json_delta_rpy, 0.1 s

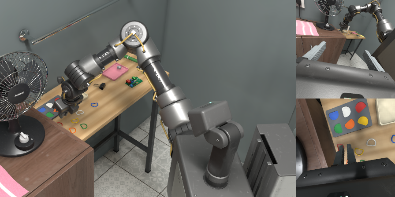R 490 -573 50, 25 -30 -92, -75 -66 1, 10. L 373 81 203, 11 -99 -11, -99 -12 11, 110. Camera 401 718 1252, -14 -74 -65, -99 12 8

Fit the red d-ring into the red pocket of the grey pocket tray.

{"right": {"position": {"x": 5.5, "y": 3.5, "z": -6.2}}, "left": {"position": {"x": -0.1, "y": 0.0, "z": -0.4}}}
